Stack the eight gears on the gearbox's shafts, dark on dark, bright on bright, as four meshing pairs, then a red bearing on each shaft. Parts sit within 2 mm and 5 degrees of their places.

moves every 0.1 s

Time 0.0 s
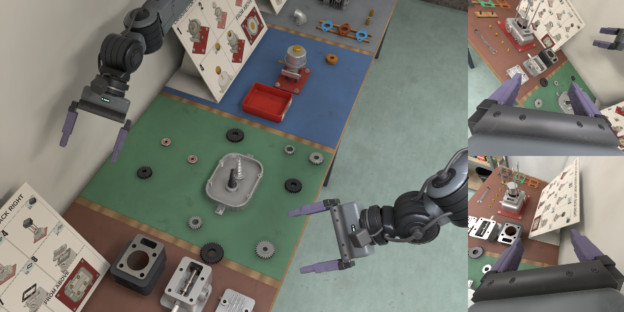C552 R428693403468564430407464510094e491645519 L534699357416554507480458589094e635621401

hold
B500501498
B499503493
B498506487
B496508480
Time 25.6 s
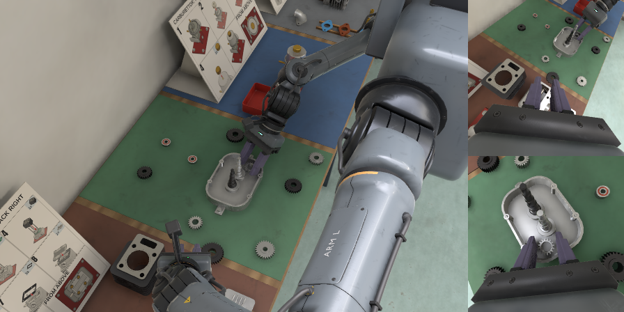C552 R513762446459583462432500573039e606696515 L481723364499571571600500502021e519617278

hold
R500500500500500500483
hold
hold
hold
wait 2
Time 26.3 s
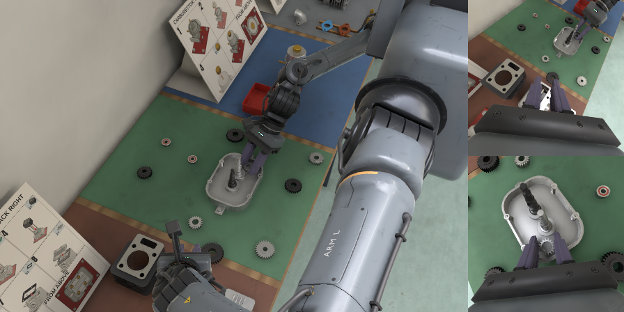C552 R513762446459583462432500573032e606696515 L481723364499571571600500502021e519617278

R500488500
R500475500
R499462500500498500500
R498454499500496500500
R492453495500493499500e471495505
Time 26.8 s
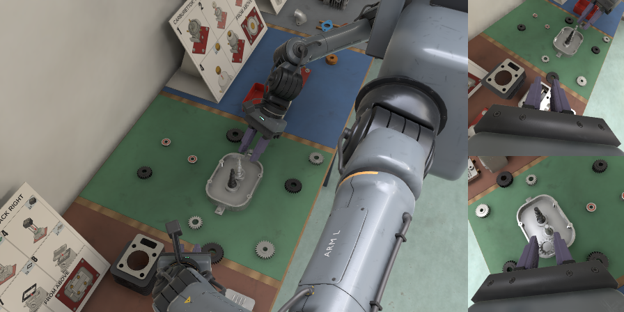C552 R513744446460583460429500570032e602693519 L481724364499571571600500502021e519617278

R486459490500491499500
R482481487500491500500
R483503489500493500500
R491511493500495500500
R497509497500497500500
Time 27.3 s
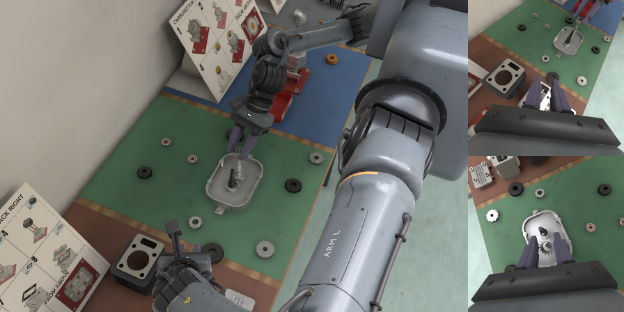C552 R506739441466583456421500561032e588693516 L481723364499571571600500502021e519617278

hold
hold
hold
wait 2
R499503499
R499506499
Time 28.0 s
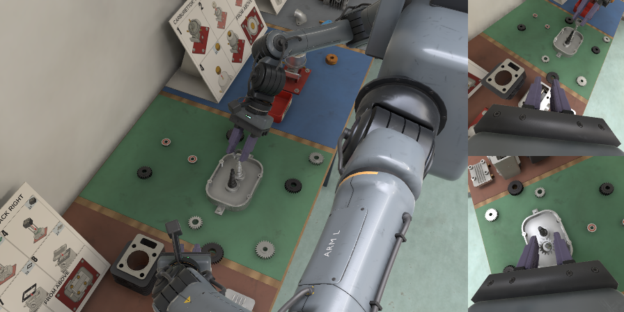C552 R506741440466583455420500560032e588694516 L481723364499571571600500502021e519617278

R500512499
R500517500
R500519500
R500519500
R500519500
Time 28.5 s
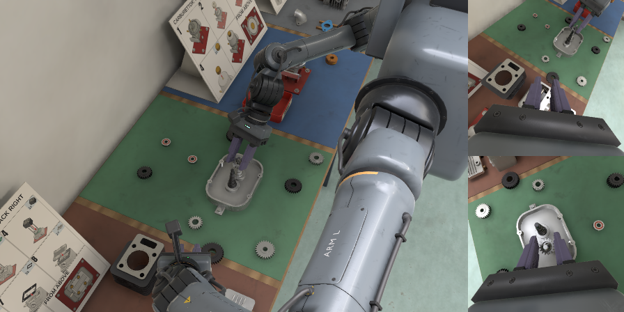C552 R506751440467583455420500560032e591695514 L481723364499571571600500502021e519617278

R500518500
R500514500
R501510500
R500508500
R499507500
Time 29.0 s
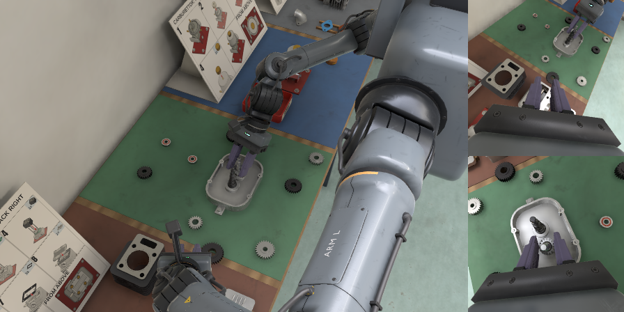C552 R506757440466583455420500560032e592697513 L481724364499571571600500502021e519617278

R499505500
R499504501
hold
hold
R500500500
hold
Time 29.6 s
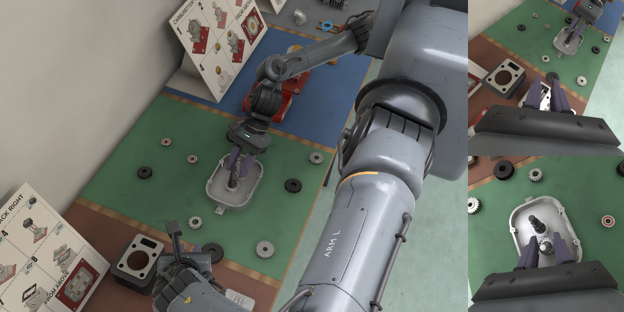C552 R506758440466583455420500560032e592697512 L481724364499571571600500502021e519618278

hold
hold
R499500500500500500510
R499500500500500500509
hold
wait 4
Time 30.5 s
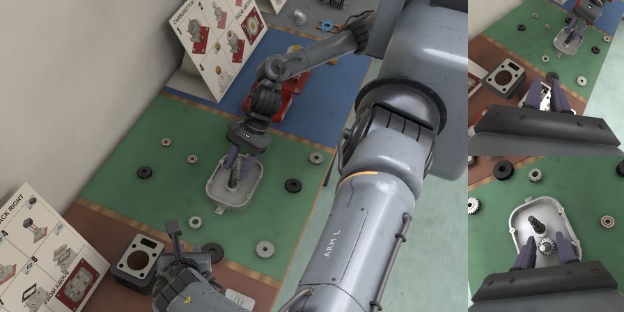C552 R505758440466583455420500560041e592697512 L481723364499571571600500502021e519617278

hold
R500488500
R500474498
R496463488498499501500
R492460475496497502500
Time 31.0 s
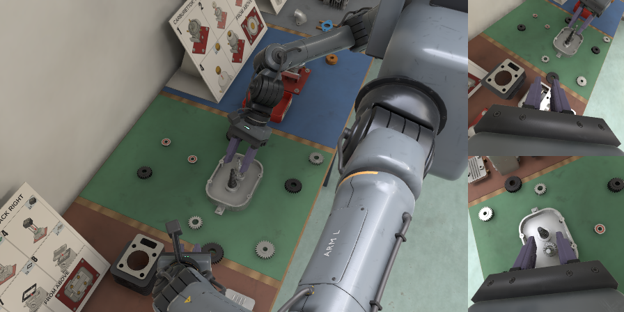C552 R505746436466581453419500559041e590696514 L481724364499571571600500502021e519617278

R488469461496496503500
R485483451496497503532
R485495446495497503500e480512467
R485503446495497503500e484512465
R485511447495497503500e485510466
